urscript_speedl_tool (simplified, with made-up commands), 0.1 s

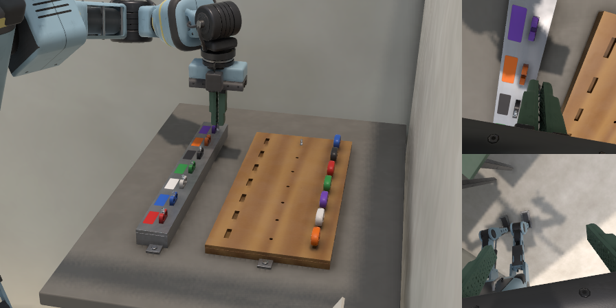R -593 388 814, 0 100 0, -72 0 -70, 110. L -19 634 1464, 1 100 0, 98 0 -20, 4. Base. Camera 720, 1 44 90, 100 -1 0

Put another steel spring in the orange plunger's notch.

right: speedl(in_tool([0.000, 0.000, 0.000, 0.00, 0.00, 0.00]), a=5)
right: rq_move(0)
left: speedl(in_tool([0.003, -0.026, 0.038, 0.00, 0.00, 0.00]), a=5)
left: rq_move(255)
set_base([0.000, 0.000, 0.00])
